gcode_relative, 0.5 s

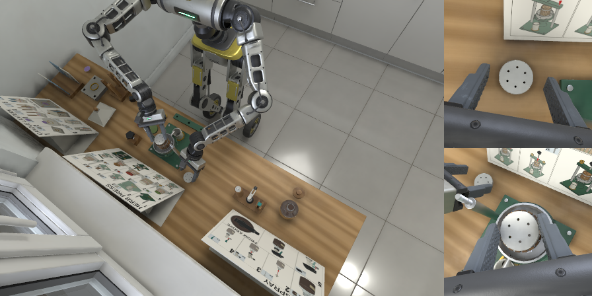R 539 46 157, 46 35 -82, 60 -80 0, 49. L 600 207 42, 56 -13 -82, -22 -97 0, 69. Base. Camera 699 616 1128, -24 -29 -93, -51 85 -13

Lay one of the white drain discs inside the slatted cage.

T1 G91 G1 X0.0 Y0.0 Z-6.1 A0.0 B0.0 C0.0 S44.9
